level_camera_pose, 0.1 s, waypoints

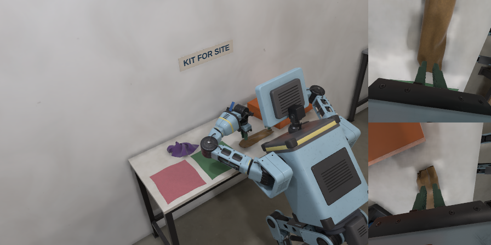R 399 1153 1529, -11 99 -6, 48 0 -88, 16. L 235 1153 1444, 10 99 5, 46 0 -89, 16. Base. Camera 1213, -7 56 82, 99 13 0
R600788632489599494548500412016 L559788611510599505546500411016 B500500500

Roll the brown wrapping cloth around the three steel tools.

R600788631489599494548500412016 L559788610510599505546500411016
